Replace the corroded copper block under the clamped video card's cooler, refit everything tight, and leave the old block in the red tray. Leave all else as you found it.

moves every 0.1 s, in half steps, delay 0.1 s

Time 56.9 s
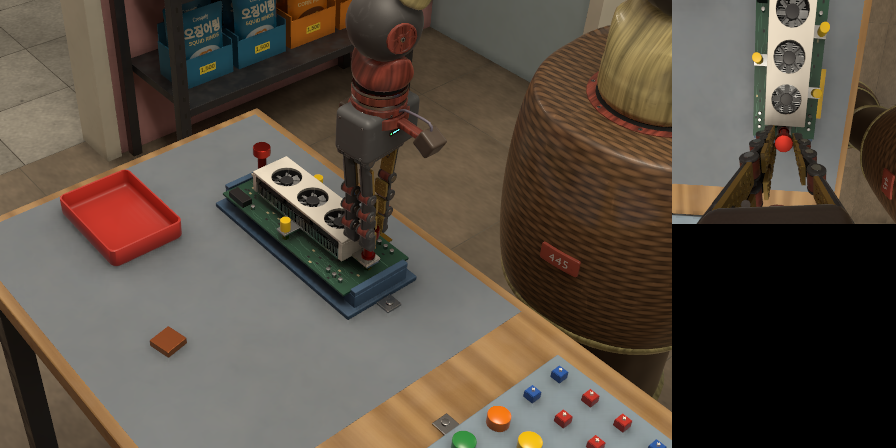C540 R513697480500600500553500585023e566539504

R505496503502370499500
R505496503500372500500
R505496503502372499500
R505496503502370499500
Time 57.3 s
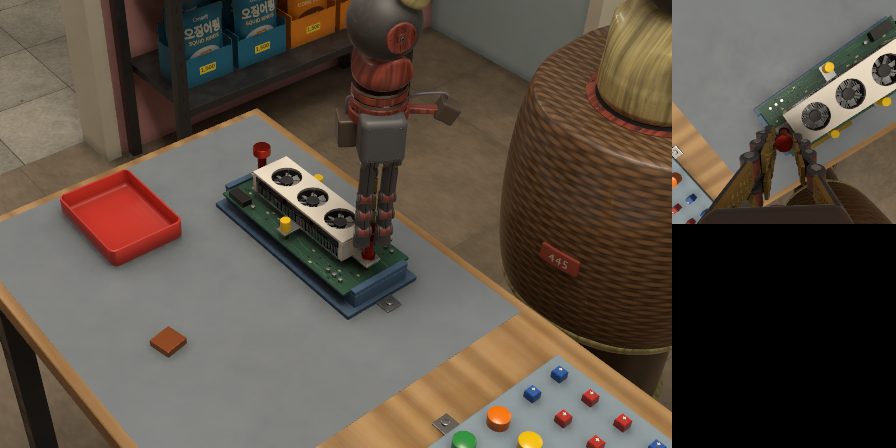C540 R513697480500600499477501597023e566539504

R505496503502370499500
R505496503502370499500
R505494503502370501500
R505494503502370501500
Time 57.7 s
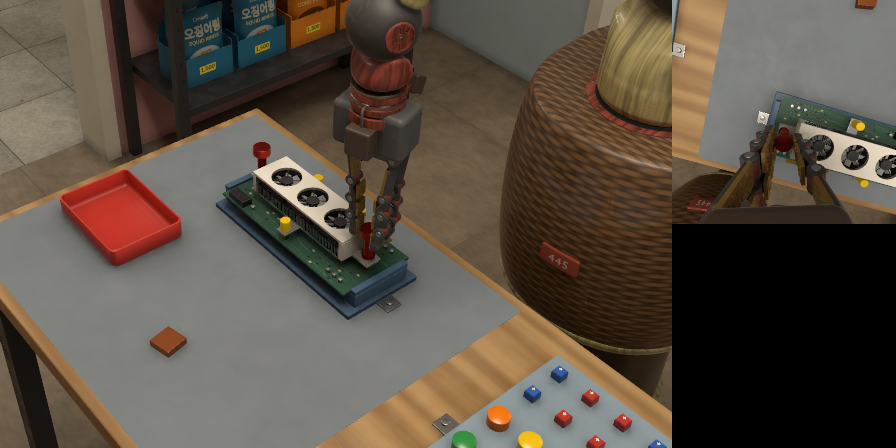C540 R513697480500600499410501543023e566539504

R505494503502370501500
R505494505500372500500
R504494505500372500500
R504494505502370499500
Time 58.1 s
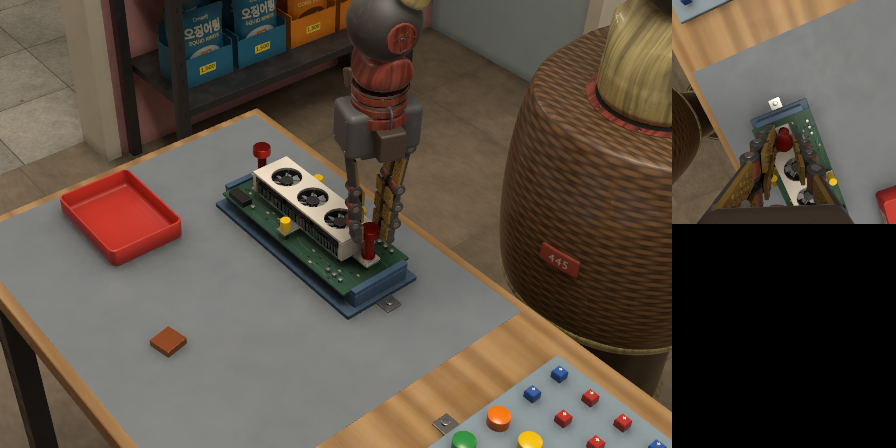C540 R513696479500600499415500447023e566539504

R503494503502370501500
R503496503502370501500
R503496503502380499500
R503498503502420499500
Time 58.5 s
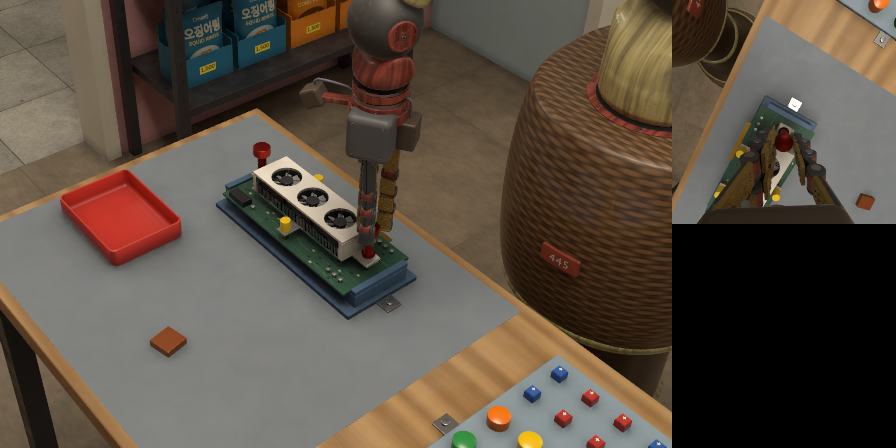C540 R513696480500600500478500402023e566539504

hold
R503498503500494500500
hold
hold
